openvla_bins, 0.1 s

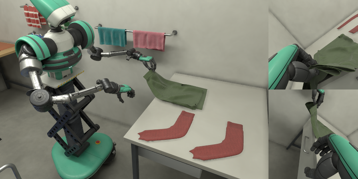R -54 55 1278, 21 74 64, 63 -60 49, 45, tips 15 17 124, 21 77 125, 4 77 125, -13 77 122, -28 79 109. L 139 -145 1533, 48 85 21, -74 27 62, 0, tips 16 -40 125, 23 -55 127, 1 -51 125, -13 -47 122, -28 -49 109. Base. Camera 976, -4 -87 -50

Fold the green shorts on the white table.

128 128 128 128 128 128 119 128 128 128 128 128 128 128 128 128 128 128 128 128 128 128 126 122 127 131 126 132 0 128 128 128 128 128 128 128 128 128 128 128 128 128 128 128 128 128 128
